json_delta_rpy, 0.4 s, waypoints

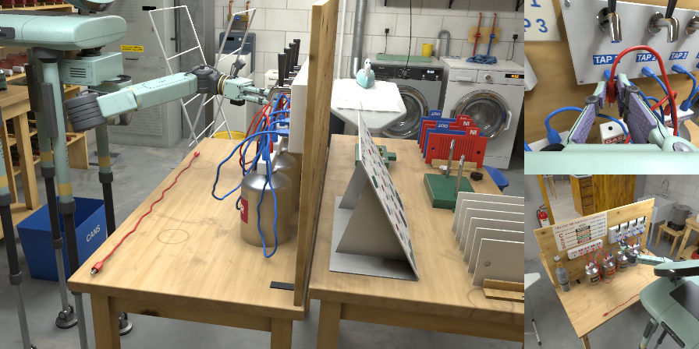R 797 -142 1141, 96 -26 -11, -26 -96 2, 17. Base. Camera 1013 -1552 1458, -16 92 -36, 98 18 3

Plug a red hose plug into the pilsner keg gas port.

{"arm": {"position": {"x": 2.1, "y": 2.4, "z": 0.6}, "rotation": {"roll": -0.2, "pitch": -0.2, "yaw": 0.6}, "grip": 0.00}}
